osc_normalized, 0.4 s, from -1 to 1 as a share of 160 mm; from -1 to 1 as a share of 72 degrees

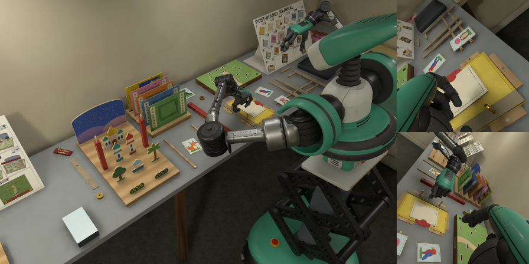R 481 -287 225, 5 25 -97, 23 94 26, 96, tips 15 -12 123, 24 105 125, 7 106 125, -10 40 66, -22 39 59. L 463 52 44, -2 -1 -100, 3 100 -1, 17, tips 17 -24 107, 17 -69 108, 6 -43 71, -10 -41 63, -21 -40 56. Base. Camera -298 953 992, 56 -47 -68, -65 -76 0

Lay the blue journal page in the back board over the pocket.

[0.000, 0.000, 0.000, 0.000, 0.000, 0.000, -0.99, 0.000, 0.000, 0.000, 0.000, 0.000, 0.000, 0.000, 0.000, 0.000, 0.000, 0.000, 0.000, 0.000, 0.000, 0.000, 0.003, 0.002, 0.044, 0.000, 0.000, 0.000, 0.64, 0.000, 0.000, 0.000, 0.000, 0.000, 0.000, 0.000, 0.000, 0.000, 0.001, -0.001, 0.014, -0.004, -0.001, 0.006, 0.000, 0.000, 0.000]
